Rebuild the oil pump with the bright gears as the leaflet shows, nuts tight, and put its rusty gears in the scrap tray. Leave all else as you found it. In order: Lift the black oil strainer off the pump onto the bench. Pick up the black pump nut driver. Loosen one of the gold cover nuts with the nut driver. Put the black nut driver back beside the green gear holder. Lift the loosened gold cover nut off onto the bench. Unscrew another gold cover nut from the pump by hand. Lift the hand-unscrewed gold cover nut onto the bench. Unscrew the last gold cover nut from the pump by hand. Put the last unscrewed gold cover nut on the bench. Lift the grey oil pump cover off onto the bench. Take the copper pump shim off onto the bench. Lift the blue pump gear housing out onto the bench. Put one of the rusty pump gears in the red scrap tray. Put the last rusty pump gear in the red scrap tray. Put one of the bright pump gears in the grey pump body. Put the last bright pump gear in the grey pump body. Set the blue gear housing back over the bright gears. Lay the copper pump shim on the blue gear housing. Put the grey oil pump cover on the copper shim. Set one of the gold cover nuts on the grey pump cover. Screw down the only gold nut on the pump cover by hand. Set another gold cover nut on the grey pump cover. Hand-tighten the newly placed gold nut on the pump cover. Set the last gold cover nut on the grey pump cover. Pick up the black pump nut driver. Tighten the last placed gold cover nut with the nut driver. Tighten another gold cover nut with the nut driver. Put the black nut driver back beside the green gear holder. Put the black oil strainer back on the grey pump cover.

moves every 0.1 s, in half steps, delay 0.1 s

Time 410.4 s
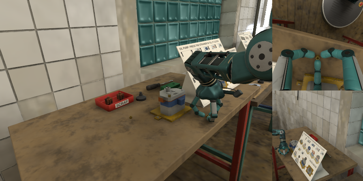C520 R566589395499600500410500457016t500485636i514508636m486508636e566516325

Rt500503501i496498501m504498501
Rt500504500i496498500m504498500
Rt500504500i496498500m504497500
Rt500500499i498499499m502499499
Rt500503497i495497496m505497496
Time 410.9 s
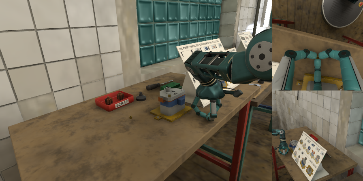C520 R566588395499600500410500457007t500489637i510506637m490506637e566516325

Rt500505495i491495492m509495492
Rt500507495i490494492m510494492
Ri491495494m509495494
hold
hold
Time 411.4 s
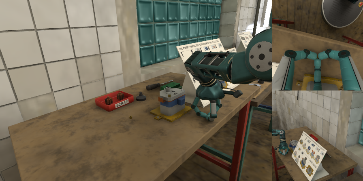C520 R566589395499600500410499457005t500489635i510506635m490506635e566516325

R500486500
R498468501
R498446504500498500500
R493430507
R482414517500496500500
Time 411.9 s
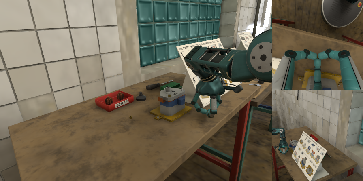C520 R565581396499600500410500456005t500489635i510505636m490506636e566517324

R471408529500494500500
R457416546500490500500
R446434559498488501500
R439456560498488501500
R443472558500488500500
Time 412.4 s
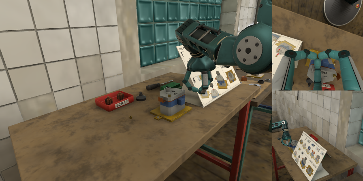C520 R556561406499600500414499450005t500489635i510505636m490506636e560512336

R452486547500490500500
R463494537500494500500
R479504522500496500500
R491512511
R498512504
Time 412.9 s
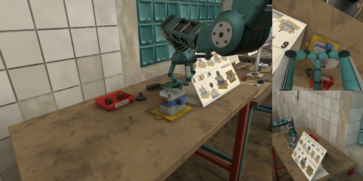C520 R546559415500600499417499444005t500489635i510505636m490506636e555506344

R498506501501500502500
R500502500
hold
hold
R500508500
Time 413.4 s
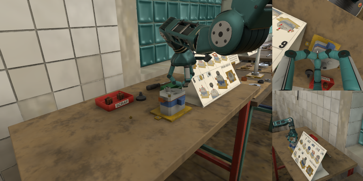C520 R546560416499600500417499444005t500489635i510505636m490506636e555507344

R500514500
R500518500
R500518500
R500516500
R498512501
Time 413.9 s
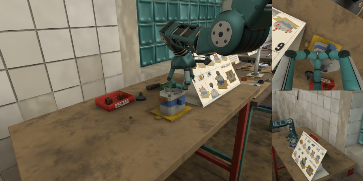C520 R546564416499600500417499444005t500489635i510505636m490506636e555507344

hold
hold
R500502500500546500500t500505497
R500504500499590498500i493495494m507495494
R500504500499614498500t500504498i493495495m507496495
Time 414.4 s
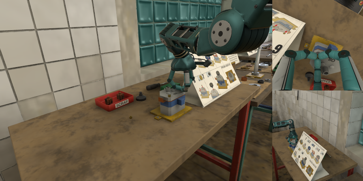C520 R546565416498600500408499462005t500489635i509505636m490506636e553503349

R500502500499616498500i494496495m506496495
R500502500499616498500i494496496
R500502500497610499500t500503499i495497497m505497497
R500500500497572499500t500501499i498499499m502499499
R500498500499524498500t500499500i501500500m499500500
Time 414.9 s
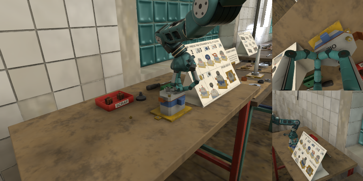C520 R546565416500600500416500555005t500489636i510506635m490506635e551486367

R500500500500460500500t500498500i501501500m499501500
R498500501501412502500t500498500i502501500m498501500
R499500498500388500500t500498500i502501500m498501500
R501500497500384500500t500498500i502501500m498501500
R502500499500384500500t500498499m498501500
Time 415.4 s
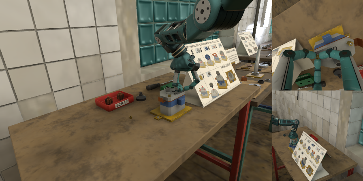C520 R546565416500600500400500504011t500486636i512507636m488507636e552499354

R503500501502392499500t500500501i498499501m502499501
R500500500502428499500t500502500i499499500m501499500
R500500500502476499500t500504498i496497497m505497497
R500502500500538500500t500504500i498499500m502499500
R500504500500588500500t500501500i497498499m503498499
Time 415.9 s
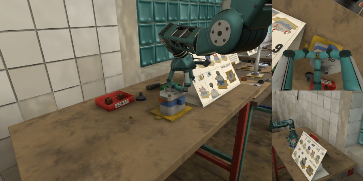C520 R546565416500600500415500447008t500487635i511506635m489506635e554505346

R498502501500612500500t500503498i495497497m506497496
R500500500500616500500t500506495i491495493m509495493
R500500500500616500500
R500498500500610500500t500504497i494497496m506497496
R502496499499572498500t500501499i498499499m502499499
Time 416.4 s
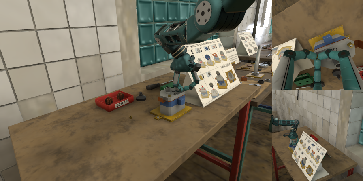C520 R546566416500600501409499540005t500488635i509505634m491505634e551489364

R502496499497522499500t500499501i501501501m499500501
R500498500498462501500t500498500i502501500m499501500
R500498500501414502500t500497500i502501500m498501500
R501500497501388502500
R501498497502384499500t500498500i501501500
